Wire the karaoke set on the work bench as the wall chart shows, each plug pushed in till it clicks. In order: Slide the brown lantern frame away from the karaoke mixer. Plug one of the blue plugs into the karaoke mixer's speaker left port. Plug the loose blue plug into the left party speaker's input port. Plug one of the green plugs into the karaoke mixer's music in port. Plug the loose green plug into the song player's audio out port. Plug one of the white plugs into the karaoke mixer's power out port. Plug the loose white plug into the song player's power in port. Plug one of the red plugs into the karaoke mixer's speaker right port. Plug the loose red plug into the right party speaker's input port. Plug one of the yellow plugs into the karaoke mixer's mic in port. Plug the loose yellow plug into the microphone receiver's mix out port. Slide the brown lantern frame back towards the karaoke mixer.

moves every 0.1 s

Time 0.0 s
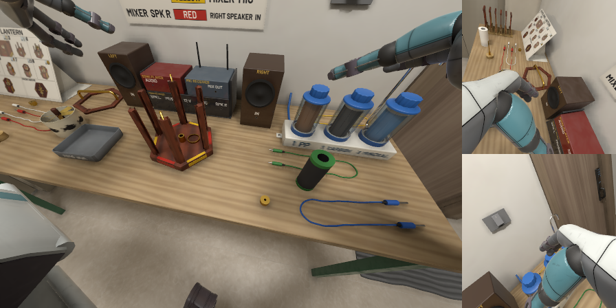C550 R564527326470556577592496539119t521487652i530630654m506630655e640568240 L409526368538568563593469478119t521513652i530370654m506370654e329511259 E528550

hold
R500499500 L500499500e500496498
R500495500e493506505 L500495500e501487495
R500490499e487509509 L499490499e501477492
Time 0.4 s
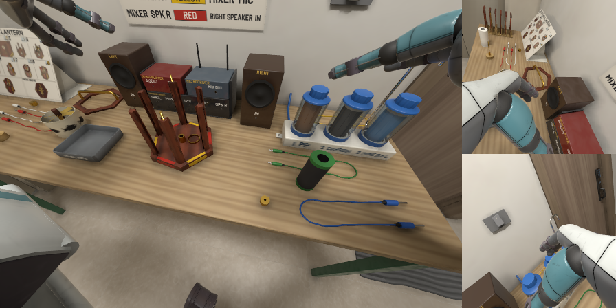C550 R564527326469556577592496539119t521487652i530630654m506630655e639569241 L409526368537568563593469479119t521513652i530370654m506370654e330510259 E528550

R499485499e485507509 L499485499e501472491
R499481500e485500507 L500481499e501469492
R500477500e486495507 L500478499e501467493
R500474500e485492509 L500474500e501468494
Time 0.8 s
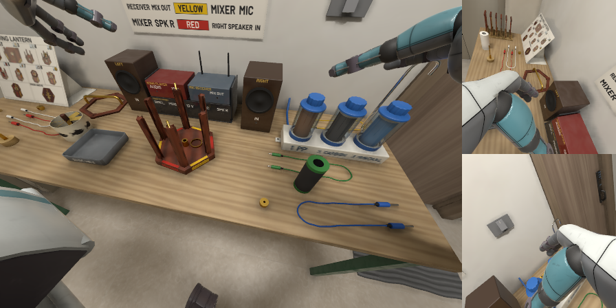C550 R565526328469556577592496539119t521487652i530630654m506630655e634578246 L410525369537568563593469479119t521513652i530370654m506370654e331506258 E528550

R500473500e486490509 L500473500e501470496
R499474500e487489507 L500474500e500472497
R499475500501500499500e489487504 L500476500e500472497
R500476500e491486503 L500476500501500499500e500473497
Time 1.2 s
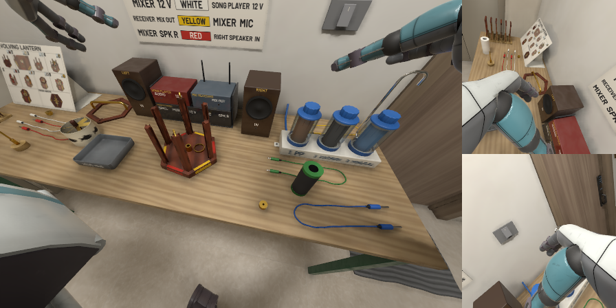C550 R566525330470555578592495539119t521487652i530630654m506630655e630582251 L411524371537568563593469479119t521513652i530370654m506370654e332503259 E528550

R500478500e492486501 L500478500e500476497
R500478500e492485502 L500478500e499476498
R500478500e492485501 L499478500e500476499
R500477500e492484502 L499477500e500475499
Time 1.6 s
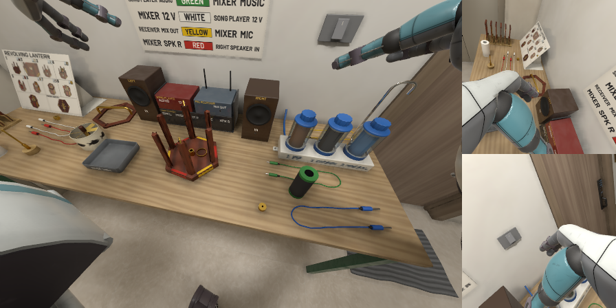C550 R567525332470555578592495539119t521487652i530630654m506630655e628585253 L412524373538567564592468478119t521513652i530370654m506370654e333502260 E528550

R500478500e492484501 L500477500e500476499
R500478500e492484501 L500478499e500477500
R500479500e493484499 L500479499e499478500
R500476500e492483500 L500477500e499476500
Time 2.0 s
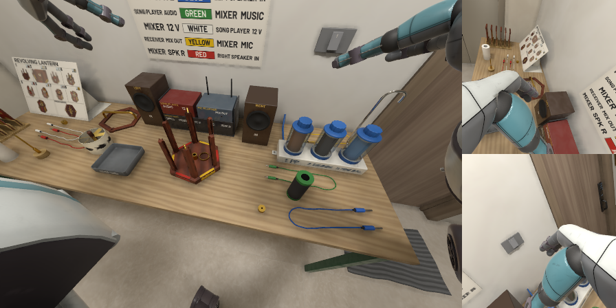C550 R568525334470555578592495539119t521487652i530630654m506630655e626588256 L413524375538567564592468478119t521513652i530370654m506370654e334502262 E528550

R500474499e491482500 L500475500e499475500
R499476499e491482498 L500476499e499475500
R499476499501500500500e492482496 L500476499e498476500
R499476500e492482497 L500476499e498477500
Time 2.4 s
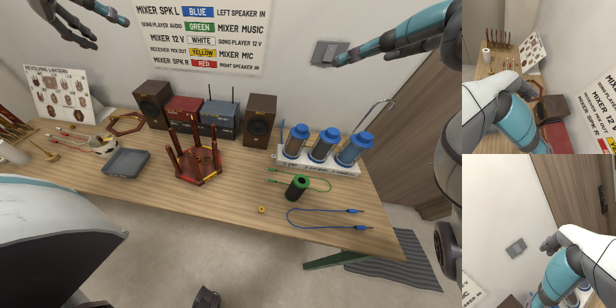C550 R570526337470555578592495539119t521487652i530630654m506630655e624591259 L414525378538567564592468478119t521513652i530370654m506370654e335503265 E528550

R500477500e491483497 L500478500501500500500e498478501
R500478500e491483495 L500478500e497479501
R500478500e491482493 L499478500e497479502
R499477499e490482493 L499477499e497479502
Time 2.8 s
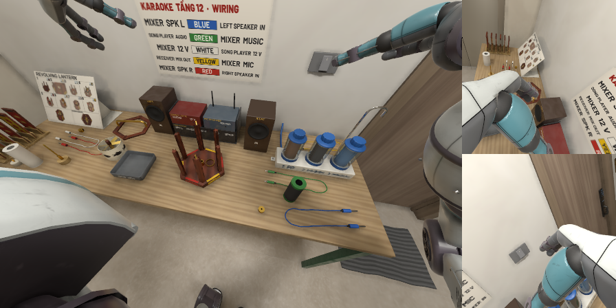C550 R572527341470555578592495539119t521487652i530630654m506630655e623595261 L417526382538566564592469478119t521513652i530370654m506370654e337505270 E528550

R499477499e488483493 L500478499e497480504
R500477499e487483492 L500478500e497481505
R500479500e487484489 L500479500e497482505
R500481501e485486488 L500481500e496484507
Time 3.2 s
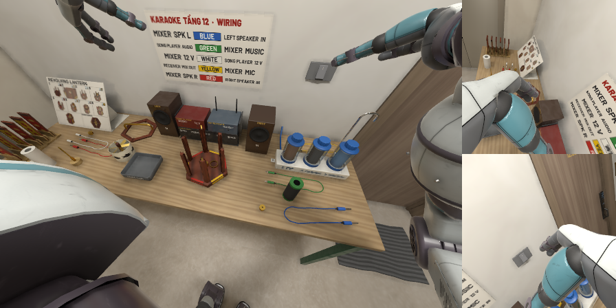C550 R575529347470555578592495539119t521487652i530630654m506630655e622599264 L420529389538566564592469478119t521514652i530370654m506370654e339508278 E528550

R500484501e483488486 L500483500e496488509
R501489501e483491483 L500488501499500500500e497493511
R501495502499500500500e483498488 L501493502e499496510
R501500502e483504496 L502500503499500501500e500497507
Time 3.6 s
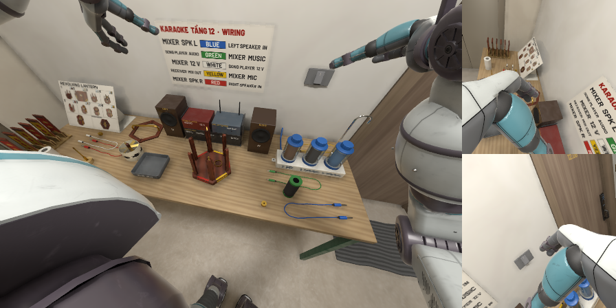C550 R580534356469555577592495540119t521487652i530630654m506630655e620604267 L425533397538567564592469478119t521514652i530370654m506370654e342514290 E528550

R501505503499501501500e487508502 L502503503499500501500e502497504
Re494504504
hold
hold
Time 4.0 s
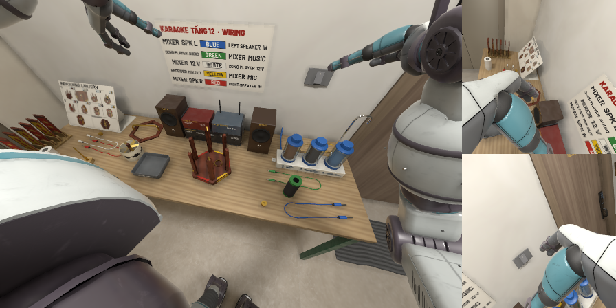C550 R580536357470556577592496539119t521487652i530630654m506630655e616607267 L425534398537568563593469479119t521514652i530370654m506370654e343513291 E528550

hold
hold
L501499500500500499500
L504501501500500498500
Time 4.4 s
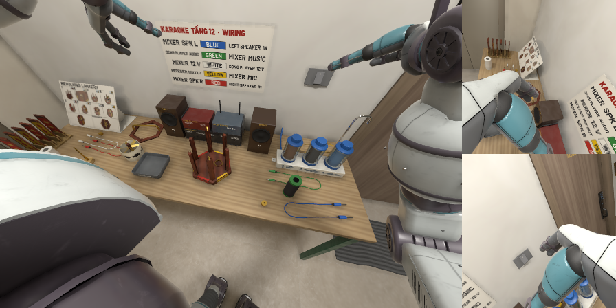C550 R580536357470556577592496539119t521487652i530630654m506630655e616607267 L426534398538568563592468479119t521514652i530370654m506370654e343513291 E528550

L508503501499501495500
L513506501499502492500e500504502
L518508501499502490500e500504503
L523510500498502487500e500506504
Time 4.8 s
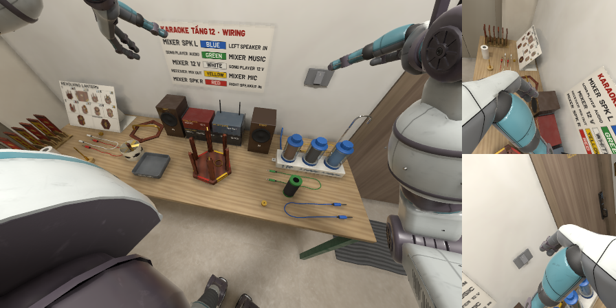C550 R581535357470555578592496539119t521487652i530630654m506630655e616607268 L432537399546564561588458477119t521514652i530370654m506370654e343515293 E528550

L528512499497503484500e500510505
L533512499496503481500e500511506
L538511498495503478500e501510507
L542510496493503476500e501513509
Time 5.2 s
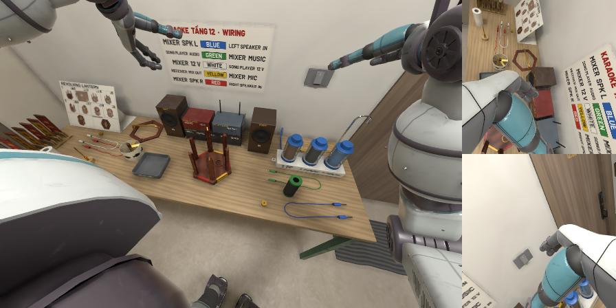C550 R581535357470555578592496539119t521487652i530630654m506630655e616607267 L447542398565552556572435477119t521514652i530370654m506370654e343520296 E528550

L546509494492503473500e502516510
L550506493491502470500e503516511
L552502492489501468500e503515511
L553498490486500466500
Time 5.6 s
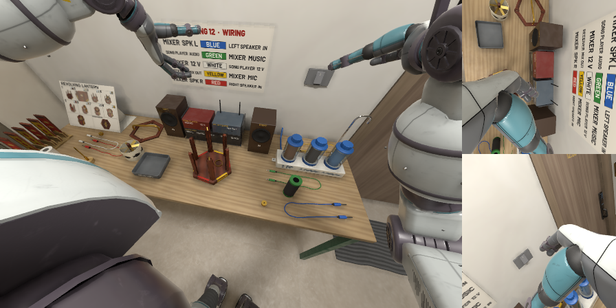C550 R580535357470555578592496539119t521487652i530630654m506630655e616606267 L468543395582528549539409487119t521514652i530370654m506370654e344527301 E528550

L554494489484500464500
L554488488481499463500
L551483489479498462500
L548479490476498461500
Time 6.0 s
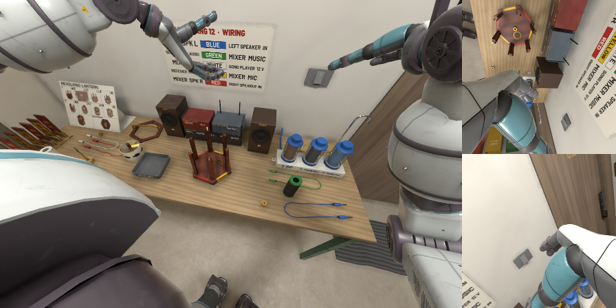C550 R580535357470555578592496539119t521487652i530630654m506630655e616607267 L489537390587497549489402514119t521514652i530370654m506370654e347535308 E528550

L545476493474497460500
L541473496471496460500
L537472500468496460500e512522519
L532472504465496461500e513519519
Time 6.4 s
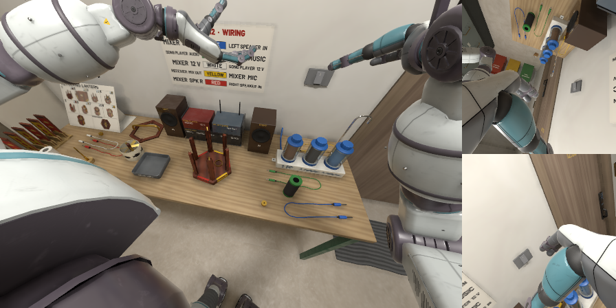C550 R580535357470555578592496539119t521487652i530630654m506630655e616606267 L505525390575474561440435547119t521514652i530370654m506370654e352544315 E528550

L527473508463496462500e516518520
L523476513461496463500e517520521
L520482517460495464500e520521522
L518488521459495465500e521521522
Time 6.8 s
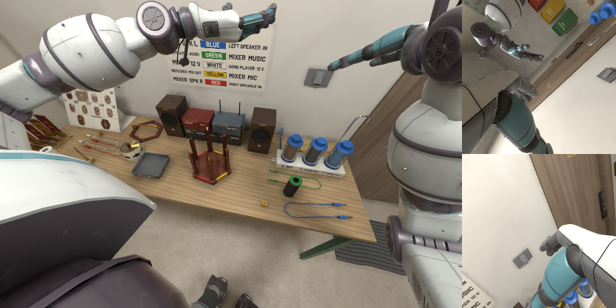C550 R580536357470556577592496539119t521487652i530630654m506630655e616607267 L513517396558480579420503559119t521514652i530370654m506370654e358550323 E528550

L517491522458495466500e522520522
L516501523456495468500e523520522
L516510523455495469500e524520522
L515513521455495470500e524517520
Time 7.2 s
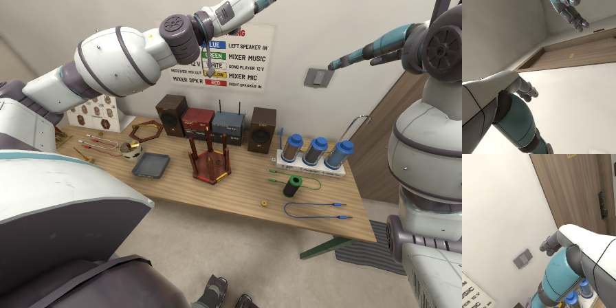C550 R580535357470555578592496539119t521487652i530630654m506630655e616606267 L518519406549509587433567531119t521514652i530370654m506370654e367557332 E528550

L515520519455495472500e524515519
L516526515456495474500e524513518
L517531511457494476500e525511518
L518534506458493478500e525509517
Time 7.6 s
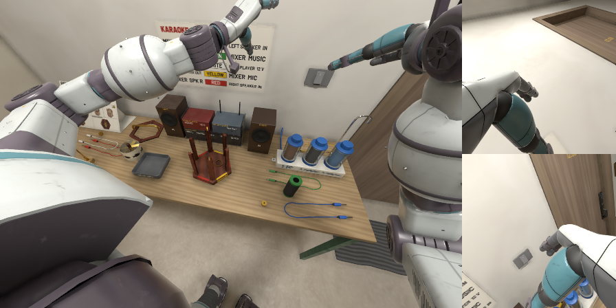C550 R580535357470555578592496539119t521487652i530630654m506630655e616606267 L525530411553542574461589477119t521514652i530370654m506370654e376562339 E528550

L517536502459492481500e523507516
L517538497460491483500e524506516
L516539493463491486500e524505515
L516539489465490489500e523504514
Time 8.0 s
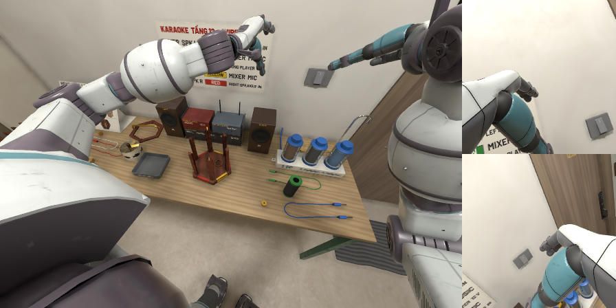C550 R580535357470555578592496539119t521487652i530630654m506630655e616607267 L532547409559563551486570430119t521514652i530370654m506370654e386565345 E528550

L513537486468490491500e522503513
L512535484470490493500e521502512
L510534482473490495500e520501511
L508529482476490497500e519499510
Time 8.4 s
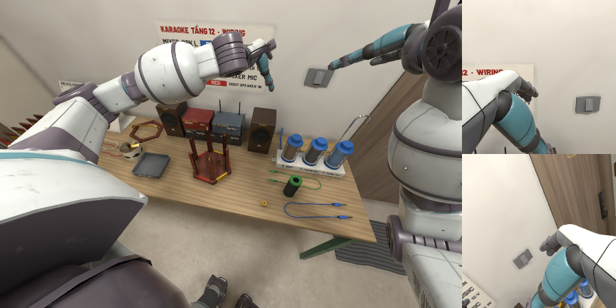C550 R580535357470555578592496539119t521487652i530630654m506630655e616607267 L537561402561573531503537407119t521514652i530370654m506370654e394566350 E528550

L507528481478491499500e518499509
L505525482481492500500e516500509
L504520483484493501500e514499508
L502518485486494502500e512500506
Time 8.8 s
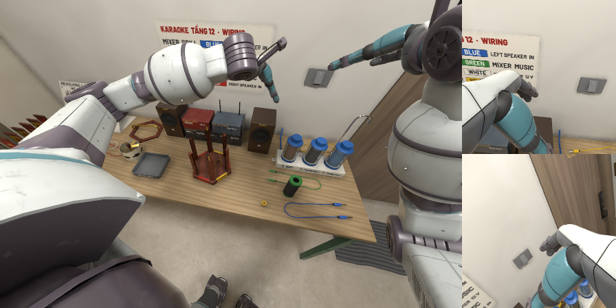C550 R580535357470556577592496539119t521487652i530630654m506630655e616607267 L539571394559579518514512402119t521514652i530370654m506370654e399566353 E528550

L502513487489495502500e511499505
L501511489491495502500e509499504
L500510491493496501500e506500503
L500505494496498501500
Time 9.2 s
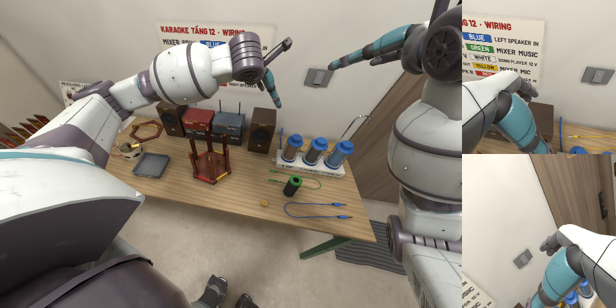C550 R580535357470555578592496539119t521487652i530630654m506630655e616607267 L539576390557581512520501402119t521514652i530370654m506370654e403566355 E528550

L500503497
hold
hold
Lm500501500
Li498500500m500515501
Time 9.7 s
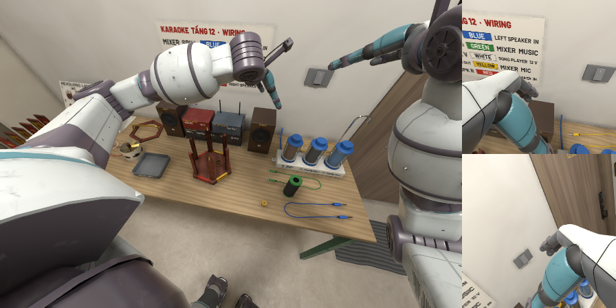C550 R580535357470555578592496539119t521487652i530630654m506630655e616607267 L539576390556582512520500402119t521514652i530370654m506371654e404566355 E528550

Li495500500m500552485
Li493500499m502570456
Li494500499m503554446
Lm502523460
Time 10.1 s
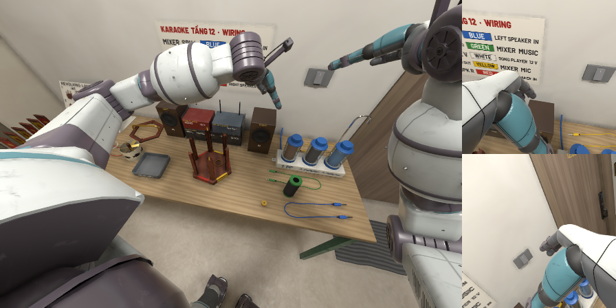C550 R580535357470555578592496539119t521487652i530630654m506630655e616607267 L539576390556582512520500402086t521514652i522371653m508444607e404566355 E528550

Lm501505483
Lm500502492
Lm500500494
hold
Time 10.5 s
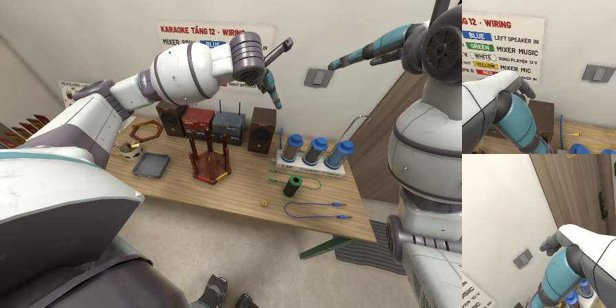C550 R580535357470555578592496539119t521487652i530630654m506630655e616607267 L539576390556582512520500402085t521514652i522371653m508446594e404566355 E528550

hold
R500501501499499499500
R500502502499499498500e508495496
R500503503499499497500e514492492
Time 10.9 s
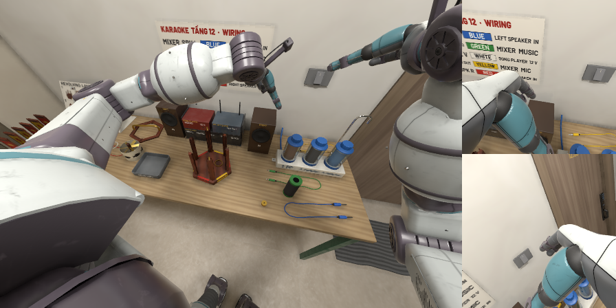C550 R580536357470557577592495539119t521487652i530630654m506630655e617606267 L539576390556582512520500402085t521514652i522371653m508446593e404566355 E528550

R501505503499499497500e519489489
R501508503498498496500e522487487
R503512504497497496500e526485484
R504513504496497495500e528481481
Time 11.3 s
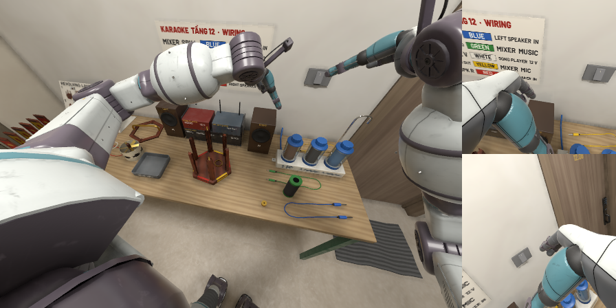C550 R581539359471561574590491542119t521487652i530630654m506630655e626600262 L539576389556582512520500402085t521514652i522371653m508446593e404566355 E528550

R507517504495498495500e530478477
R510518503495498496500e531476474
R514523501494499497500e532476471
R517526499493499497500e531475469
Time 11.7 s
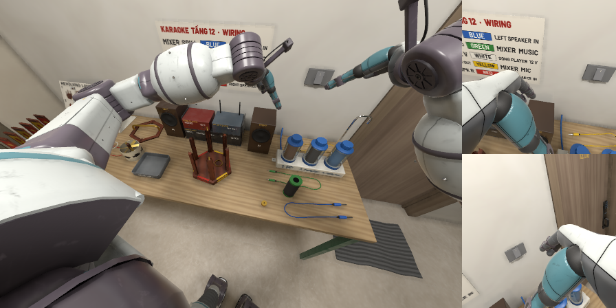C550 R585548360474568569589489544119t521487652i530630654m506630655e638592252 L539576389556582512520500402085t521514652i522371653m508446593e404566355 E528550

R521527498493500497500e530472467
R524528496493501498500e529472464
R527529493492501499500e526473463
R529528490493502500500e523474464
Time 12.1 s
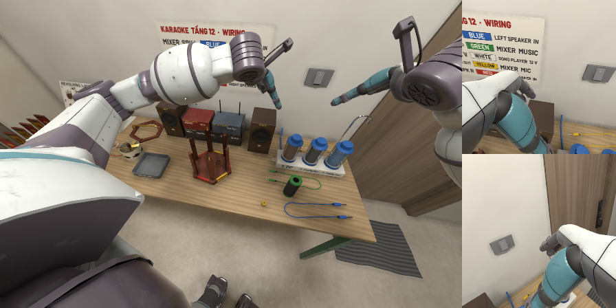C550 R595560358477575562589490544119t521487652i530630654m506630655e649581239 L539576390556582512520500402085t521514652i522371653m508446593e404566355 E528550

R530527489493503501500e521475465
R530527488493504502500e518478467
R528522488494503502500e514479469
R526519488495503502500e511481472
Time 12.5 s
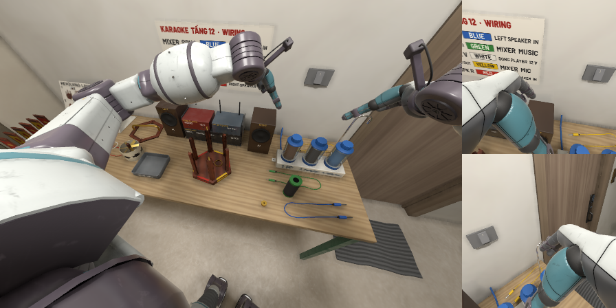C550 R607570353478580557591496541119t521487652i530630654m506630655e656572225 L539576389556582512520501402085t521514652i522371653m508446593e403566355 E528550

R523517488495503502500e509485476
R519514490496503502500e507488481
R514510492497502501500e504491486
R509506495e503494491
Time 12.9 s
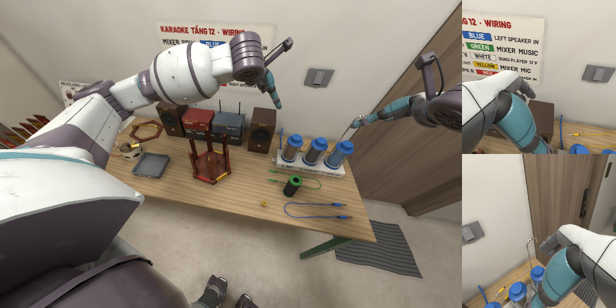C550 R614576349479582553593500538119t521487652i530630654m506630655e659567217 L539576390556582512520501402085t521514652i522371653m508446593e403566355 E528550

R504504498499501500500e501497496
hold
R500498500
hold
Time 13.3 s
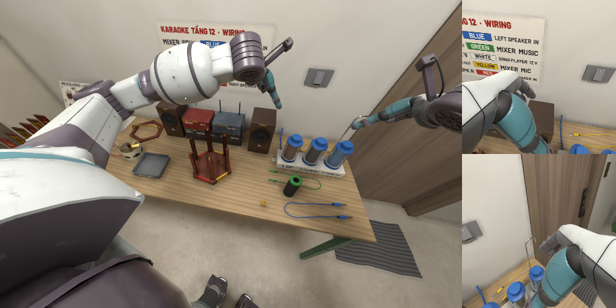C550 R615576349479582553593500537119t521487652i530630654m506630655e660566216 L539576390556582512520500402085t521514652i522371653m508446593e404566355 E528550

hold
hold
Rm500499500
Ri498500500m500485501
Ri495500500m500447484
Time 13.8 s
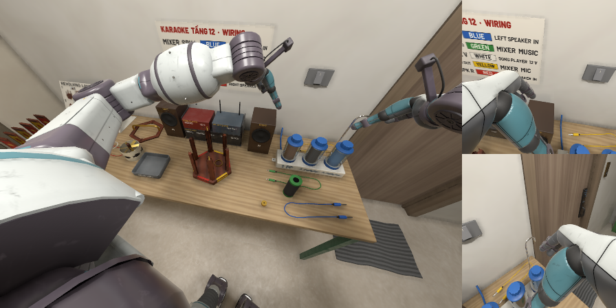C550 R615576349479582553593500537119t521486652i529630654m506626655e660566216 L539576390556582512520500402085t521514652i522371653m508446593e404566355 E528550

Ri493500499m502430455
Ri494500499m503447446
Rm502478461
Rm501495484
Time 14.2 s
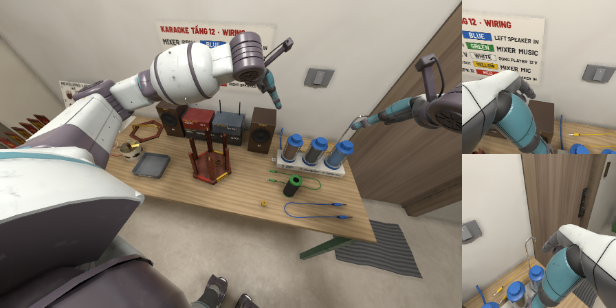C550 R615576349479582553593500537086t521486652i522629653m508556602e660566216 L539576390556582512520500402085t521514652i522371653m508446593e404566355 E528550

Rm500498492
Rm500500494
hold
hold
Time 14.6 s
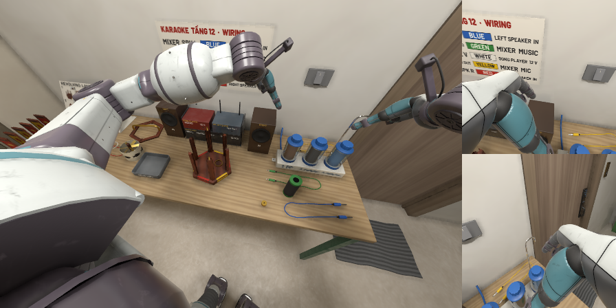C550 R615576349479582553593500537086t521486652i522629653m508555593e660566216 L539576390556582512520500402085t521514652i522371653m508446593e404566355 E528550

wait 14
E498500
E484499
E456497
E421494
E387491
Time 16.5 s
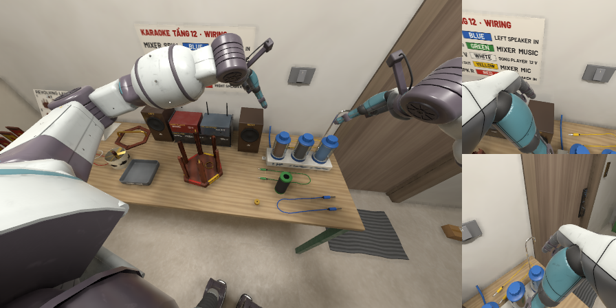C550 R598576362472582550587500549086t521486652i522629653m508555593e660566237 L518576393554582519533500405085t521514652i522371653m508446593e388566341 E521549

E363489
E351489
E354489
E371490
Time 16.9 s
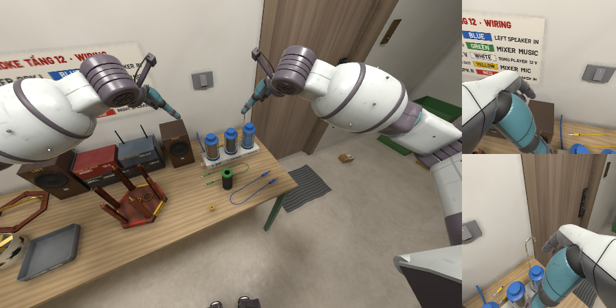C547 R510577393450582527547500588086t521486652i522629653m508555593e630567321 L426577376535582545579500438085t521514652i522371653m508446593e345567262 E488547

E401492
E439495
hold
hold
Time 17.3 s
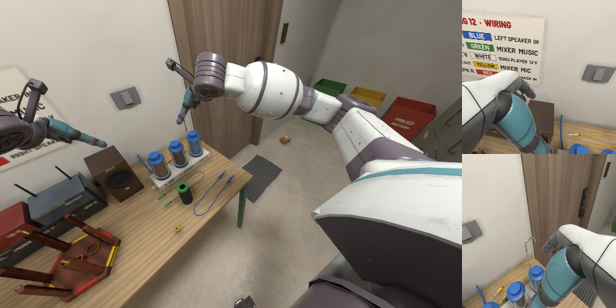C545 R454578387443582509515500599086t521486652i522629653m508555593e592568359 L381578342518582554595500468085t521514652i522371653m508446593e342568208 E469545

hold
hold
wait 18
E503500
E521500
